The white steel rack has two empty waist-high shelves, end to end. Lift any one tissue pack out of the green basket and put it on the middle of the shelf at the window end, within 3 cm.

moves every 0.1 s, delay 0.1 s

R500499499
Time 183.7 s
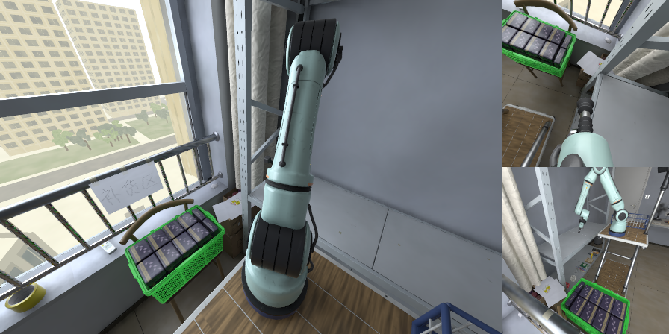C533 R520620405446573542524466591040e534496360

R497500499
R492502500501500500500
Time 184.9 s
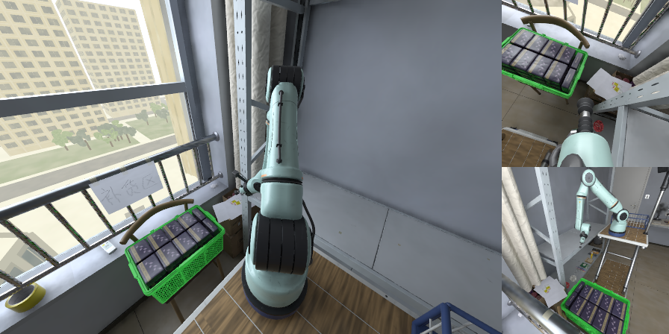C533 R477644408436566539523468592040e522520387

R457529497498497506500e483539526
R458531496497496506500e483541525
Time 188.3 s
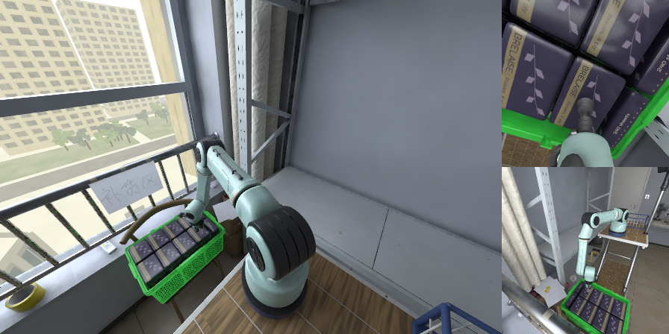C533 R422711405486598511505490599000e463576393

R500504499
R501504499
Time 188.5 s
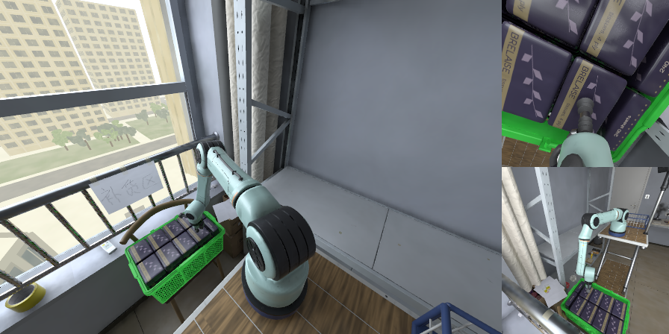C533 R422713405486598511505490599000e463577393

R500504499
R500504500
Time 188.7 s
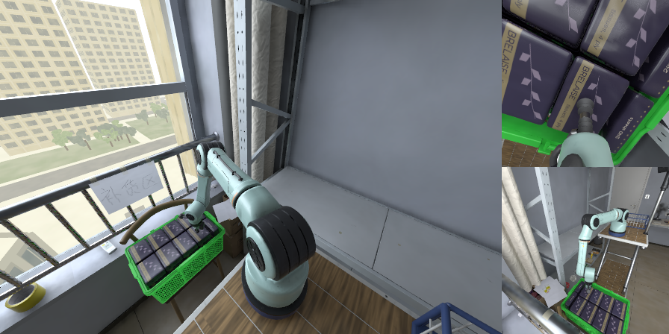C533 R422714405486598511505490599000e463579393

R500499499
hold
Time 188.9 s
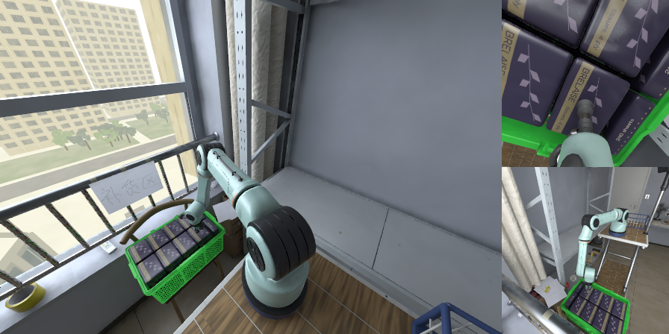C533 R422714405486598511505490599000e463579393

hold
hold
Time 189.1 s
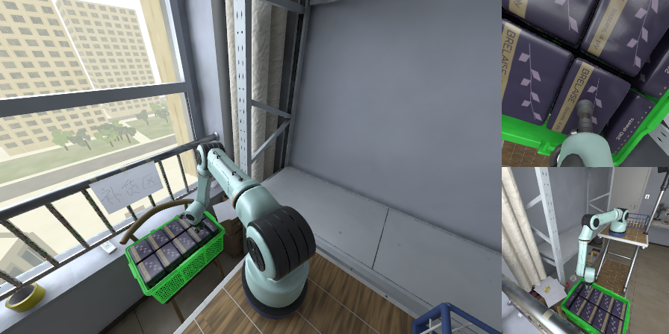C533 R422714405486599511505490599000e462579393

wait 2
R501498500
R501493500501501500500
R500486499
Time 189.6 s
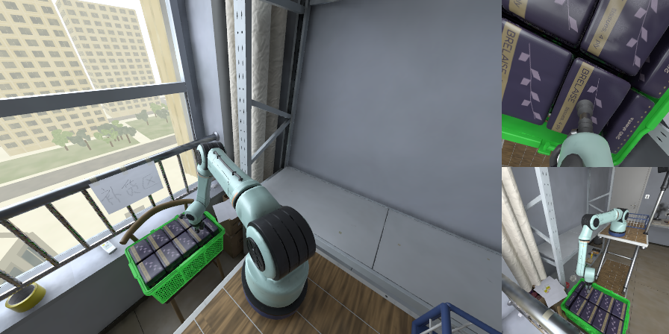C533 R422714405486598511506490599000e463579393

R501474499
R504463498501500502500
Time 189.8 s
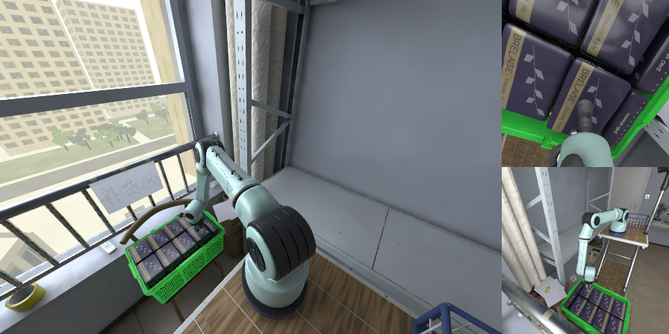C533 R422710405487598511506489599000e462576393

R508454498502500507500
R513451497502499511500
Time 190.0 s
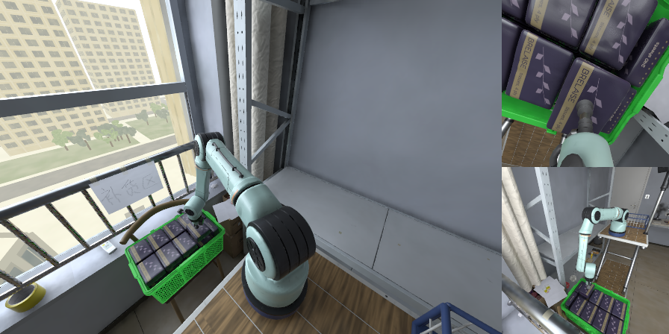C533 R423701405484598513506488599000e463568392

R520451496503499515500
R526453496504499518500
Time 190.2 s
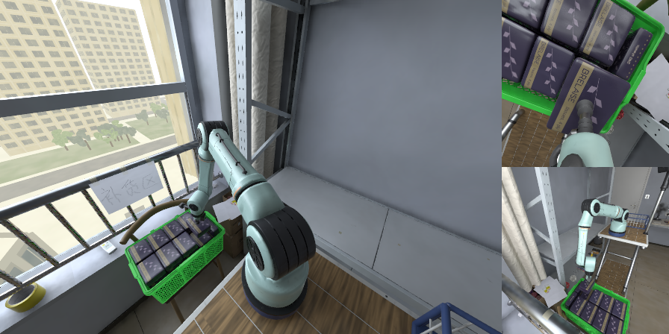C533 R426690404475596514507487599000e467558393

R532457496504499519500
R536461497504499518500
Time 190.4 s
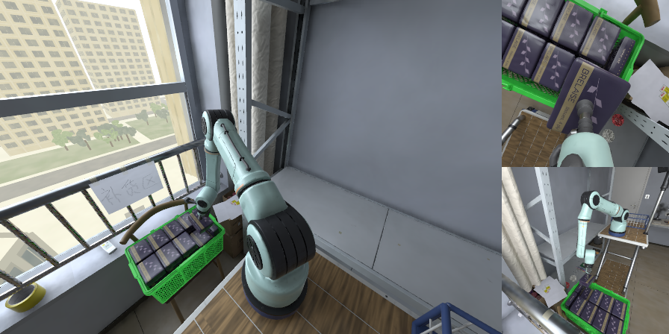C533 R433680404461591517508485598000e473548392

R539464498504499518500
R541467498505499518500
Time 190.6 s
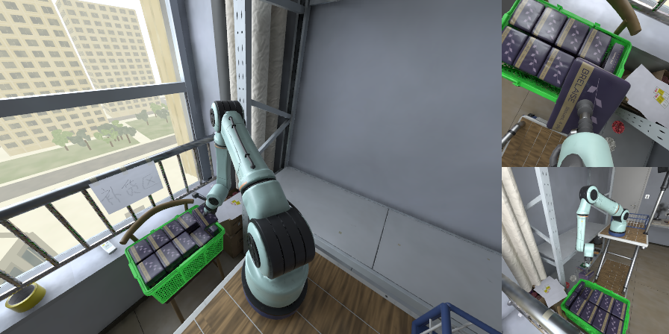C533 R441672403449584520510483598000e481541393

R544471498507499517500e550490509
R546473499507500516500e557495509
